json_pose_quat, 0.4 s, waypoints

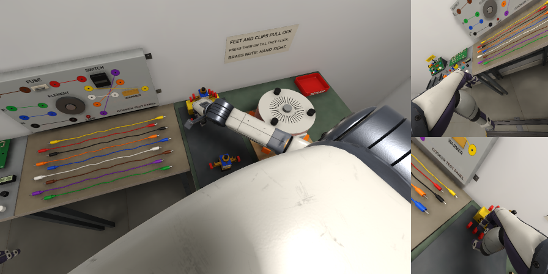R 512 -282 841, 10 0 -100, 99 -11 10, 14, tips 15 27 124, 15 67 126, 6 43 74, -10 40 66, -21 39 60. L 319 380 932, 0 0 -100, -100 0 0, 96, tips 15 12 123, 21 -106 124, 4 -106 125, -13 -107 122, -28 -104 102. Base. Head -34 60. Camera 104 -37 1527, 41 -28 -87, -56 -83 0
{"right": {"position": [0.512, -0.282, 0.841], "rotation": [0.033, 0.745, 0.665, 0.036], "gripper": 0.014, "thumb": [0.015, 0.027, 0.124], "index": [0.015, 0.067, 0.126], "middle": [0.006, 0.043, 0.074], "ring": [-0.010, 0.040, 0.066], "little": [-0.021, 0.039, 0.060]}, "left": {"position": [0.319, 0.380, 0.932], "rotation": [0.000, -0.707, 0.707, 0.000], "gripper": 0.096, "thumb": [0.015, 0.012, 0.123], "index": [0.021, -0.106, 0.124], "middle": [0.004, -0.106, 0.125], "ring": [-0.013, -0.107, 0.122], "little": [-0.028, -0.104, 0.102]}, "base": [0.000, 0.000, 0.000], "head": [-0.594, 1.052]}

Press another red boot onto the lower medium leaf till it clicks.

{"right": {"position": [0.536, -0.291, 0.832], "rotation": [0.043, 0.805, 0.591, 0.029]}, "head": [-0.596, 1.050]}
